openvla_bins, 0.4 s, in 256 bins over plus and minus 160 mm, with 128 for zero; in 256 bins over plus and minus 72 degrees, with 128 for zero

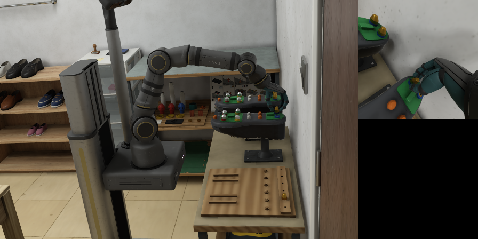R 362 -42 1575, 10 92 37, 99 -13 5, 18, tips 13 24 104, 20 55 106, 5 55 105. Base. Camera 790, -11 -92 -38

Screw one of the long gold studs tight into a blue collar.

128 128 128 120 61 101 36 128 131 128 128 123 128 128 124 128 128 128 128
